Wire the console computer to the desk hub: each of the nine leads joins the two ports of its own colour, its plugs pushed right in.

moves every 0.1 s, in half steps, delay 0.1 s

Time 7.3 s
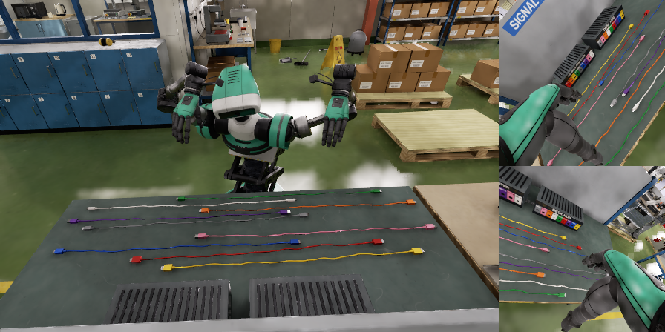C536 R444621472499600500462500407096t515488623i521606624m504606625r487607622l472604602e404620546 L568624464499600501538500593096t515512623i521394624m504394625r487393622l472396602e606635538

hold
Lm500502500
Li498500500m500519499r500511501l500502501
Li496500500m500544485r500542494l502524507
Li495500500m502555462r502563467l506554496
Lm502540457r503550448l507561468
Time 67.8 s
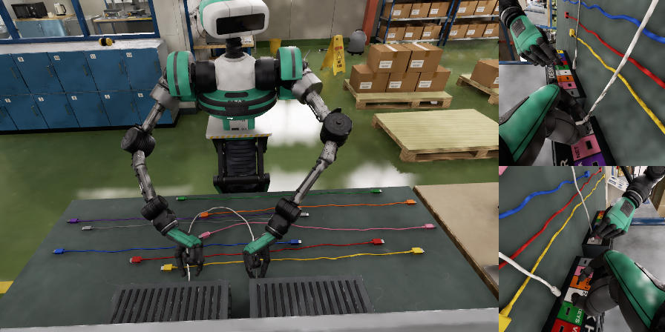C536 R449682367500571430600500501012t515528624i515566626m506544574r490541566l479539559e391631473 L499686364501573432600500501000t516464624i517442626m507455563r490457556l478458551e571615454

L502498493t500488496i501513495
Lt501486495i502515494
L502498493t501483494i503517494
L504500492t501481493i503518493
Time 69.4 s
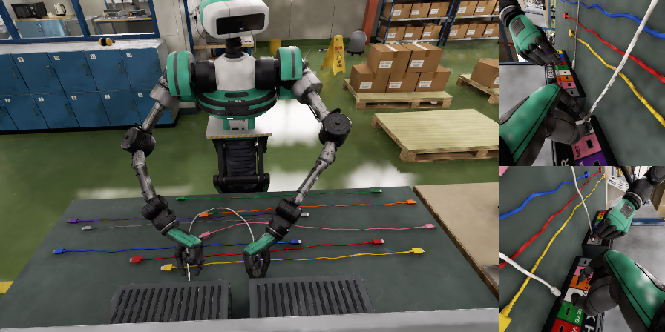C536 R449682367500571429600500501012t515528624i515566626m506544574r490541566l479539559e391631473 L499686363501573432600498499000t517463624i516443626m507455563r490457556l478458551e570615454

L507498486499502496500i507534481
L504500486499502496500
L503498485499502496500
L504498483499502496500
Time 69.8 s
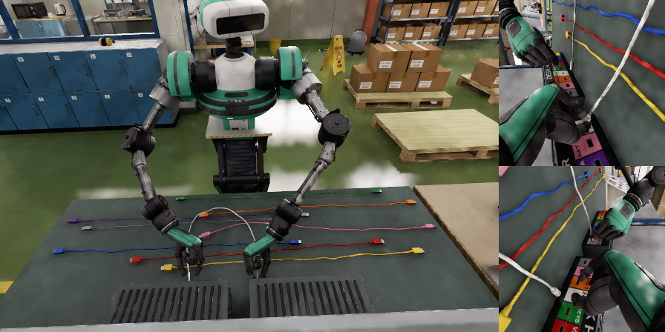C536 R449682367500571429600500501012t515528624i515566626m506544574r490541566l479539559e391631473 L499686363501574432600495496000t516462624i516443626m507455563r490457556l478458551e569615454

L504496483497504497500
L506498482497504497500
hold
L506498482
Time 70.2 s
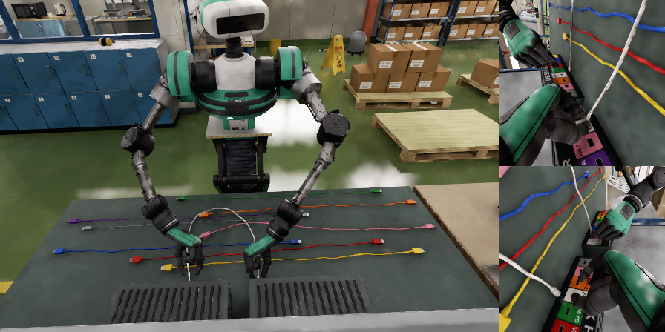C536 R449682367500571429600500501012t515528624i515566626m506544574r490541566l479539559e391631473 L499686363500574432600493493000t517462624i516443626m507455563r490457556l478458551e568615454

hold
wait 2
L501496486498494504500
L499494490498490507500
L501494489497494503500
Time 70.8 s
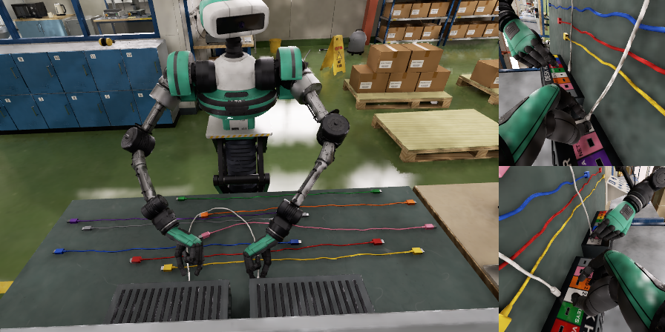C536 R449682367500571429600500501012t515528624i515566626m506544574r490541566l479539559e391631473 L499686363501574433600494495000t517462624i516443626m507455563r490457556l478458551e568615454

L503496487499500498500
L503504495500504497500t504474485i506530482
L505504496500504497500m500500499
L505504496500502497500t501502503i499495502m499501511r500503510l501503509
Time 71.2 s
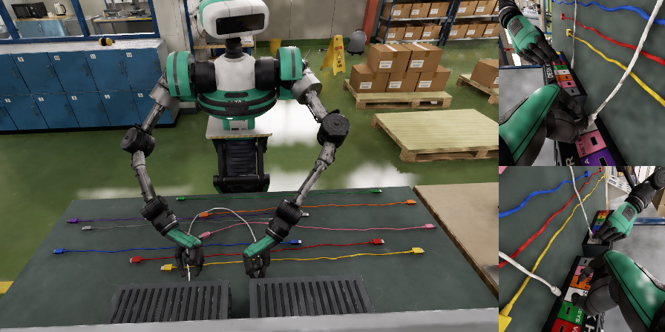C536 R449682367500571430600500501012t515528624i515566626m506544574r490541566l479539559e390631473 L499685361501573432600495496000t514456622i517448624m507455563r490457556l478458551e568615453

L503504495499502496500
L502504493500504494500t501500502i499496501
Lt502492497i502511496m500500501r500500501l500500501
L502502496500504497500t501495498i501509497m500500498r500500498l500500498
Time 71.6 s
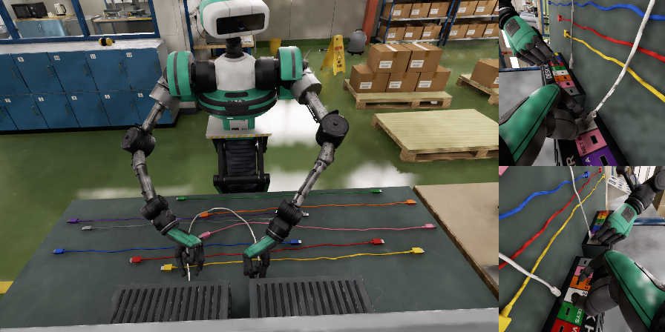C536 R449682367500571430600500501012t515528624i515566626m506544574r490541566l479539559e391631473 L499685360501573432599492493000t515458624i516443626m506456574r490460566l479461559e567615453

L505502496500504497500i501509498
L506504498500502497500t501496498m500500498
L506504498t501494498i502509497r500499499
Lt501492497i502511496m500500499r500499498l500499499
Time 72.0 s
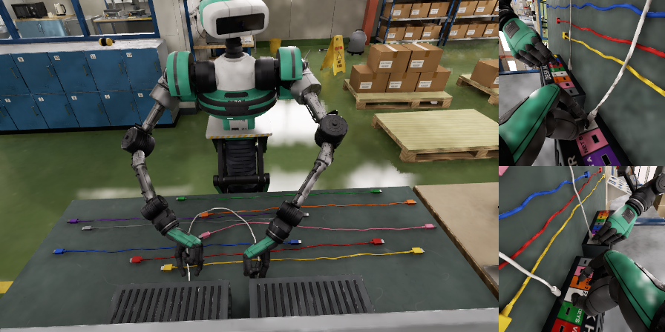C536 R449682367500571430600500501012t515528624i515566626m506544574r490541566l479539559e391631473 L499685360500573432599491491000t515457624i516445626m506456571r490460564l479461557e566615453

L503506497t501491497i502512496m500500499
Lt501490496i502513495m500500498l500499499
Li502514495r500500499l500500499
Lt502488495i503514494
Lt502487495i503515493r500500499l500500499
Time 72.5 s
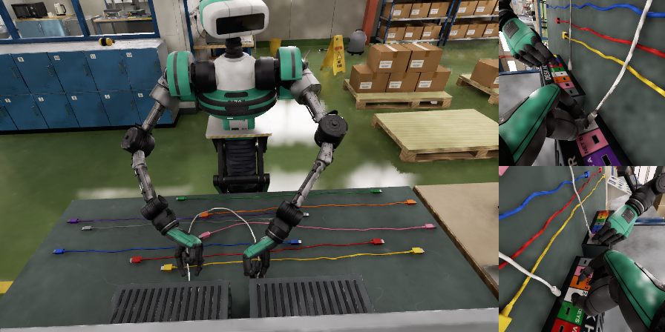C536 R449682367500571429600500501012t515528624i515566626m506544574r490541566l479539559e391631473 L499685360500573432599491491000t514456623i516446626m506456569r490459562l478460556e566615453

Li503516493m500500499
Lt502494497i501509496m500500501r500500501l501500500
Lt501507500i499498499m500500504r500500502l501501502
Lt500515501i498490500m500500505r500502503l500501504
Lt500515502i498488501m500500502r500501503
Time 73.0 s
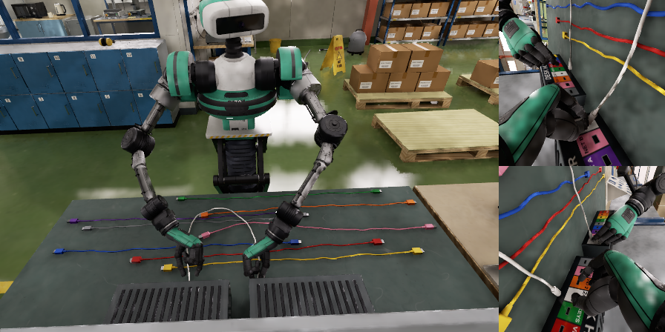C536 R449682367500571430600500501012t515528624i515566626m506544574r490541566l479539559e391631473 L499685360500573432599491491000t515457623i517445625m506456570r490459562l479460556e566615453

Li498489500m500500502l500500502
Lr500500502
Li499499500r500500501
Li500501501
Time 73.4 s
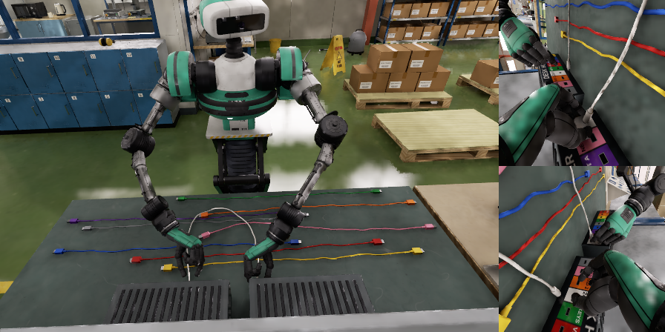C536 R449682367500571430600500501012t515528624i515566626m506544574r490541566l479539559e391631473 L500686360501573432599490491011t515471625i515433625m506456574r490460565l479461559e566616453

L500496500
L500494503i500502500
L501490510498496501500
L498488520497494505500
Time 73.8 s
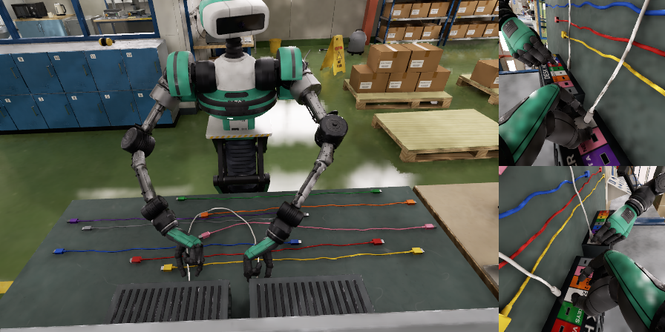C536 R449682367500571430600500501012t515528624i515566626m506544574r490541566l479539559e391631473 L500685360501573432599490491012t515472625i515434626m506456574r490460566l479461559e568614453

L499488524496492508500
L496492527498490510500
L495494525498490510500
L495496522498492510500e520500512
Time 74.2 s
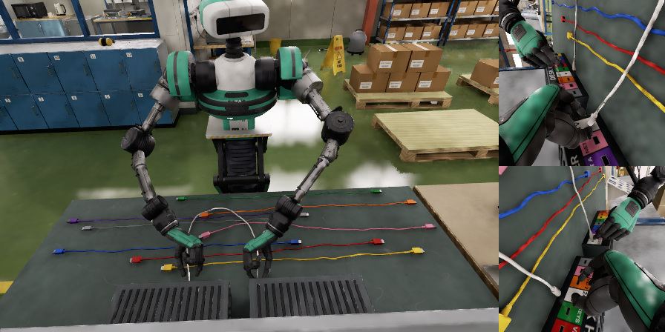C536 R449682367500571430600500501012t515528624i515566626m506544574r490541566l479539559e391631473 L500683364502572430600495497012t515472625i515434626m506456574r490460566l479461559e572613454

L499498514e511500507
L500500506500498503500e504500502
hold
hold
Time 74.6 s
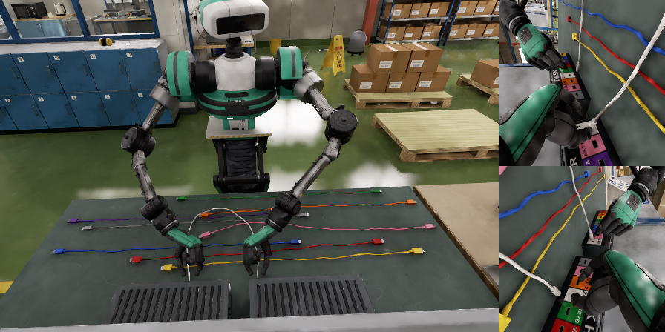C536 R449682367500571430600500501012t515528624i515566626m506544574r490541566l479539559e391631473 L499682367501571430600500501012t515472625i515434626m506456574r490460566l479461559e575613456

L500506487t500499500i500501500
L502518477e477496485
L500524479e475508492
L503524487
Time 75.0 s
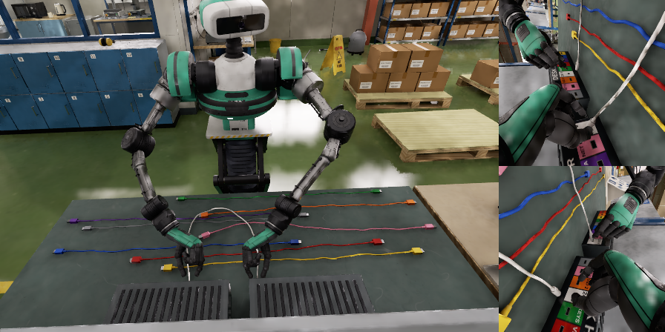C536 R449682367500571430600500501012t515528624i515566626m506544574r490541566l479539559e390631473 L499685364501571430600500501011t515471625i515435626m506456574r490460566l479461559e571613454

L502514496
L500504500
hold
hold
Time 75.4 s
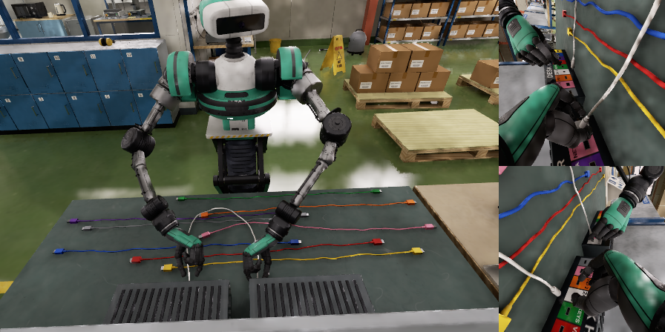C536 R449682367500571430600500501012t515528624i515566626m506544574r490541566l479539559e391631473 L499688363501571430600500501010t515471625i515435626m506456574r490460566l479461559e570614454

Lt500496500i500504500
L500500500t500494500i501506500
Lt500494500i501506500
Lt500494500i501507500
Lt500499500i500506500
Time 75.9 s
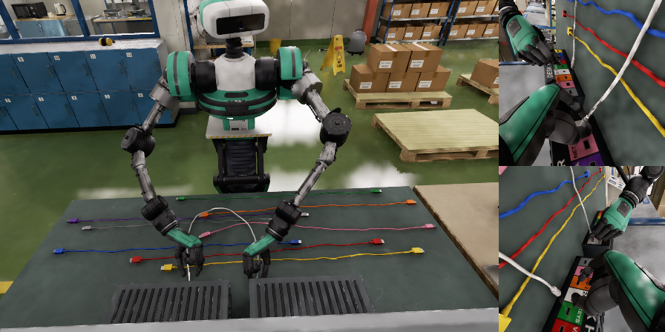C536 R449682367500571430600500501012t515528624i515566626m506544574r490541566l479539559e391631473 L499688363501571430600500501003t515466625i516440626m506456574r490460566l479461559e570614454

L500500500t501494498i501507498
Lt502483494i503516493m500500497r500499498l500500498
Lt503472488i505525487r500500497l501500497
Lt503471487i505527486m500500497
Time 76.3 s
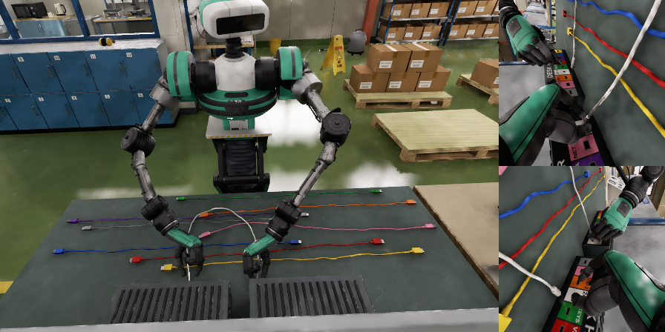C536 R449682367500571430600500501012t515528624i515566626m506544574r490541566l479539559e391631473 L499688363501571430600500501000t515465625i517443626m506456573r490460565l479461558e570614454

Lt503471487m500500497r500500497l501499497
Lm500500497r500500497
Lm500500497l500500498
Lm500500497r500500497l500500498
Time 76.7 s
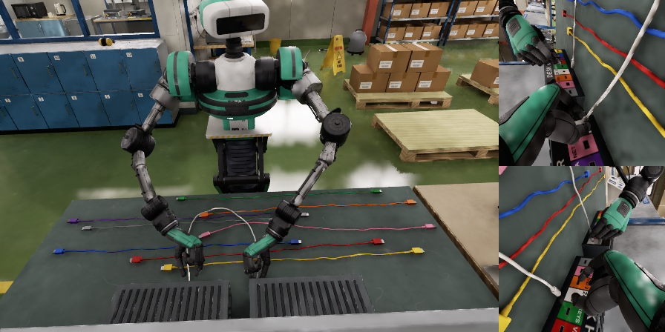C536 R449682367500571430600500501012t515528624i515566626m506544574r490541566l479539559e391631473 L499688363501571430600500501000t515464624i516443625m506456569r491460561l479460555e570614454

L502498499
Lm500500497r500499497l500499498
hold
Lm500500497l500499498
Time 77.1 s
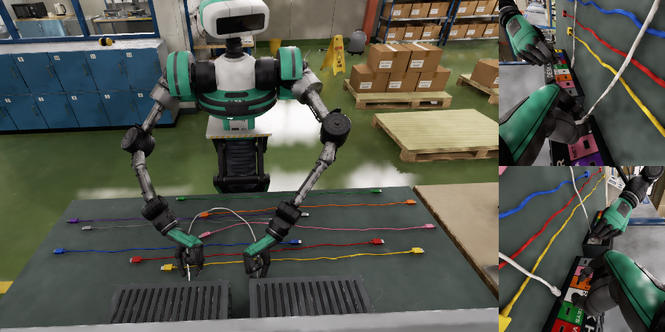C536 R449682367500571430600500501012t515528624i515566626m506544574r490541566l479539559e391631473 L499688363501571430600500501000t515464624i516443625m506456566r491460558l479460552e570615454

L500500497r499499499
hold
hold
L500496497499502498500t504470486i506530485m500499499r500498499l500499500
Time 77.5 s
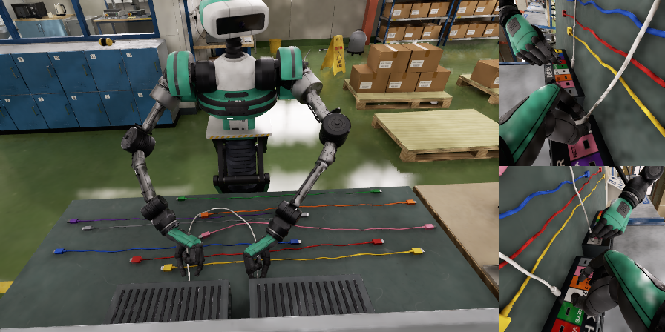C536 R449682367500571430600500501012t515528624i515566626m506544574r490541566l479539559e391631473 L499688363501571430600500501000t515464624i516443625m506456564r490459557l478459551e570615454

L499492496t505468484i507531483
L500492494t505467484
L501494492499500498500i506532482
L502496490
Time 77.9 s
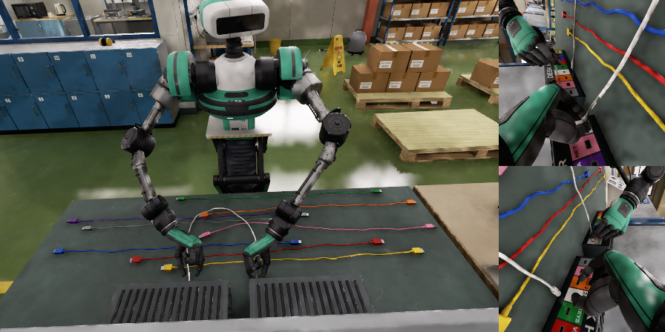C536 R449682367500571430600500501012t515528624i515566626m506544574r490541566l479539559e391631473 L499687363501571430600499500000t516463624i516443625m506455563r490457556l478458551e570615454

L501498489
L501498489499502498500
L500496487
L501494486
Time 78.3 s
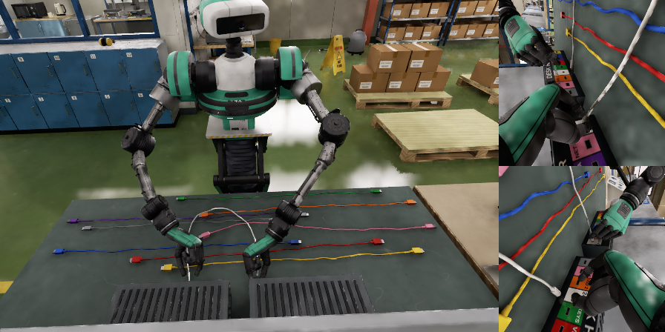C536 R449682367500571429600500501012t515528624i515566626m506544574r490541566l479539559e391631473 L499687363501571430600498499000t517464624i517443625m506455563r490457556l478458551e569615454

L504494486t501468484
hold
L505496488
L504498486
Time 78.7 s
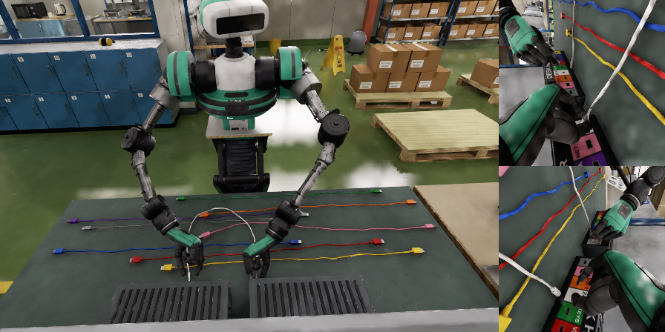C536 R449682367500571429600500501012t515528624i515566626m506544574r490541566l479539559e391631473 L499687362501571430600498498000t518463624i517443625m506455563r490457556l478458551e569615454

hold
hold
L503494487
hold
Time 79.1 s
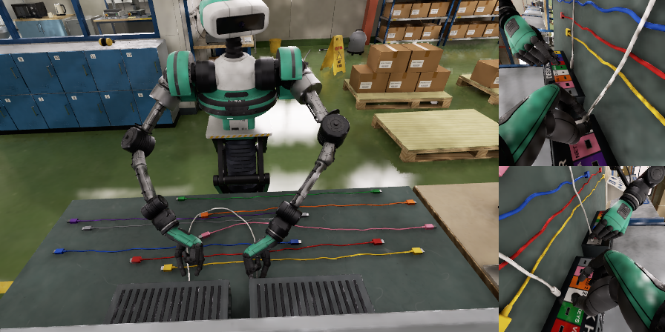C536 R449682367500571429600500501012t515528624i515566626m506544574r490541566l479539559e391631473 L499687362501571430600498498000t518463624i517443626m506455563r490457556l478458551e569616454

hold
L504494486497500497500t500467484i505533481
L504492483497502497500t501466483i506534480
L506490482497502497500
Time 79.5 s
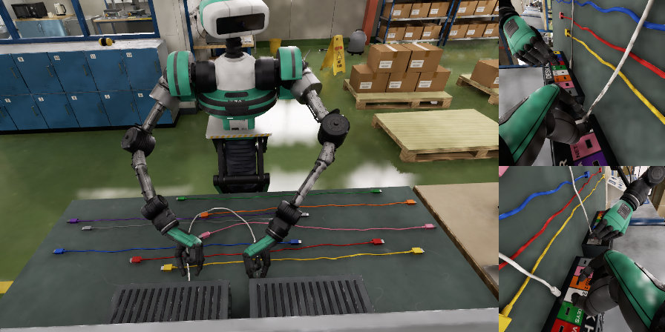C536 R449682367500571429600500501012t515528624i515566626m506544574r490541566l479539559e391631473 L499687362501571430600496498000t518463624i517443625m506455563r490457556l478458551e569615454

L507490484497502497500t500466483
L506492482497502497500
L505496481497502497500
L503496479497502497500t502466482
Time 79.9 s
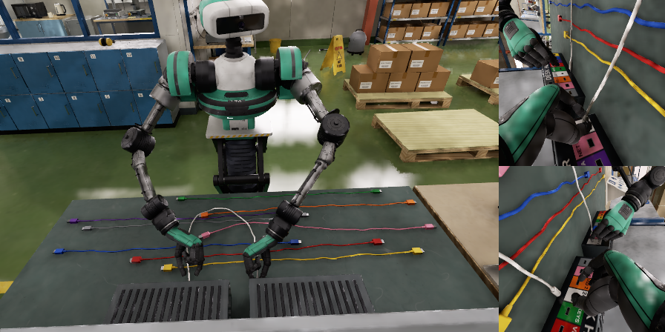C536 R449682367500571429600500501012t515528624i515566626m506544574r490541566l479539559e391631473 L499687362500571430600494495000t518463624i517443625m506455563r490457556l478458551e569615454

L503494479497502497500
L505494478497502497500
L506494476497502497500
L509496479
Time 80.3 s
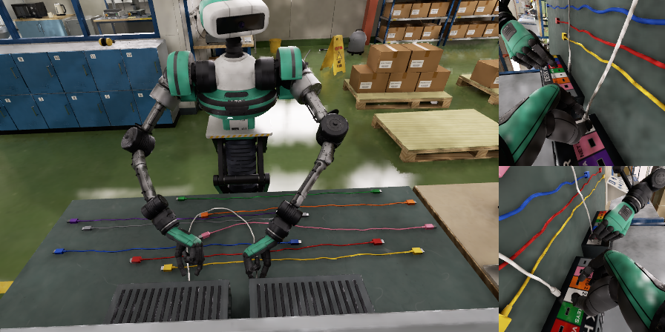C536 R449682367500571429600500501012t515528624i515566626m506544574r490541566l479539559e391631473 L499686362500572430599492491000t520461623i516442626m506455563r490457556l478458551e567615453

hold
hold
L507496481
hold
hold
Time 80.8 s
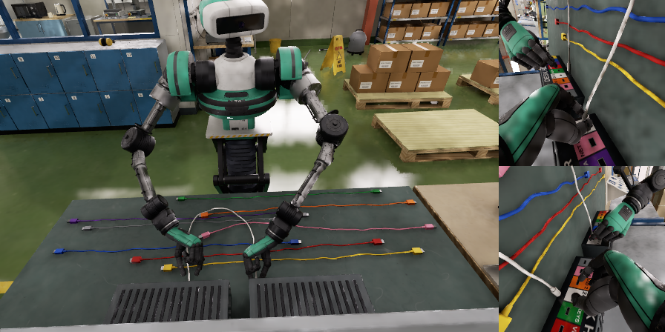C536 R449682367500571429600500501012t515528624i515566626m506544574r490541566l479539559e391631473 L499686361500572430599492491000t521461623i516441626m506455563r490457556l478458551e567616453

L507498481
L510498478496498498500
L513498478497498497500
L515500477
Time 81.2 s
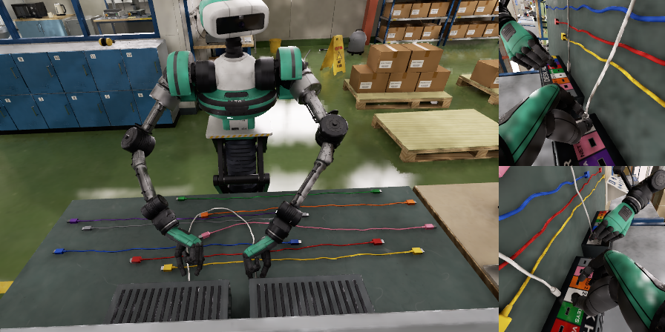C536 R449682367500571429600500501012t515528624i515566626m506544574r490541566l479539559e391631473 L499686361500571430599491491000t521460623i516441626m506455563r490457556l478458551e567616453

hold
L510500478497500500500
L509498482
L507498484
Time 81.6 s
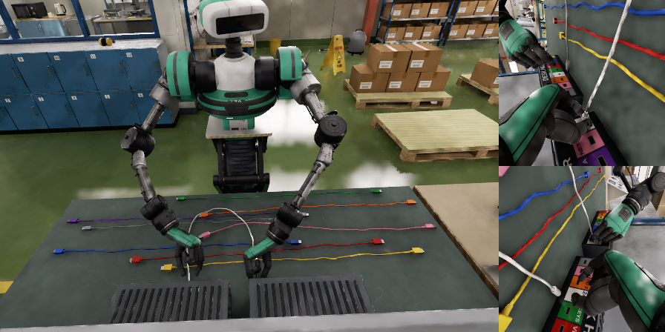C536 R449682367500571429600500501012t515528624i515566626m506544574r490541566l479539559e390631473 L499687360500571430599490490000t521460623i516440626m506455563r490457556l478458551e566616453

hold
L509498482
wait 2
R497506497500496500500t500497500i499504500 L502498490t499484493i503520492
R492510496500492500500 L497498497t500499500i500501500
